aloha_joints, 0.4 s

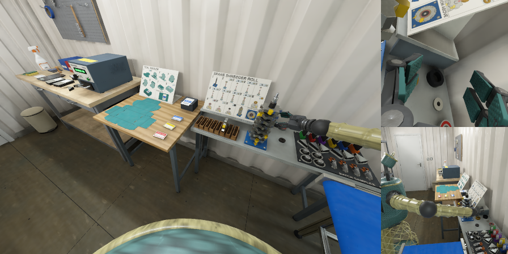R joints 121 68 36 92 17 -11 46, 886 -509 100, 81 44 -40, 59 -63 51, 77. Torso joints 557. Base. Camera 134 8 615, 76 8 -64, 11 -99 0
[2.113, 1.185, 0.620, 1.603, 0.299, -0.201, 0.797, 0.68, 0.557, 0.000, 0.000, 0.000]

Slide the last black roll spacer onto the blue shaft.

[1.852, 0.896, 0.638, 1.152, 0.492, -0.646, 1.085, 0.68, 0.557, 0.000, 0.000, 0.000]
